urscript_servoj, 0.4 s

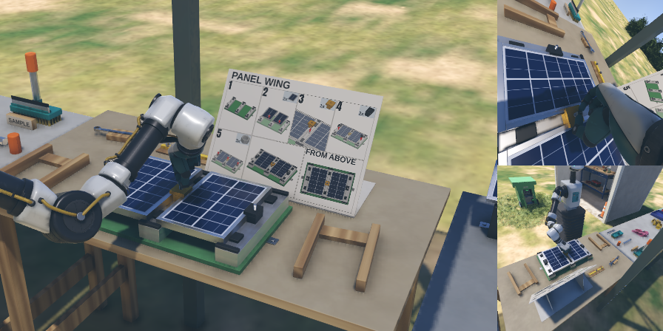R joints 38 36 81 59 -91 -45, 554 -399 85, 2 -3 -100, 70 71 0, 2, tips 17 34 106, 18 57 108, 6 45 63, -10 43 56, -22 42 51. Torso joints 340. Base. Camera -528 -1087 811, 80 38 -47, 44 -90 2
servoj([0.6582, 0.6198, 1.4145, 1.0260, -1.5928, -0.7877])
rq_move(248)
set_thumb([0.017, 0.034, 0.106])
set_index([0.018, 0.057, 0.108])
set_middle([0.006, 0.045, 0.063])
set_ring([-0.010, 0.043, 0.056])
set_little([-0.022, 0.042, 0.051])
set_torso([0.340])
set_base([0.000, 0.000, 0.0000])

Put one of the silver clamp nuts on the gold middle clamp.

servoj([0.6477, 0.6125, 1.4005, 1.0202, -1.5747, -0.8030])
rq_move(255)
set_thumb([0.018, 0.039, 0.104])
set_index([0.020, 0.051, 0.105])
set_little([-0.021, 0.041, 0.051])
set_base([0.000, 0.000, -0.0002])
